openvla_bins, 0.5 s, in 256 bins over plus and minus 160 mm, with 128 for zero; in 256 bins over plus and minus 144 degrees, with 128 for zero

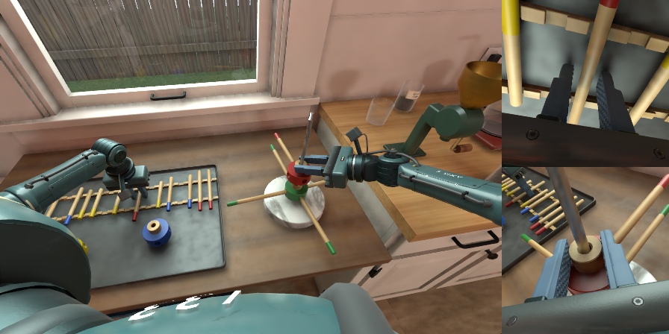R 137 -8 623, -84 -6 54, 46 -63 63, 31. L -359 90 744, -3 60 80, -99 11 -12, 25. Base. Head 21 45. Camera 610, 0 -71 -71

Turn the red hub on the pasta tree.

128 128 128 128 128 128 47 128 128 128 128 128 128 0 128 128 128 128 128
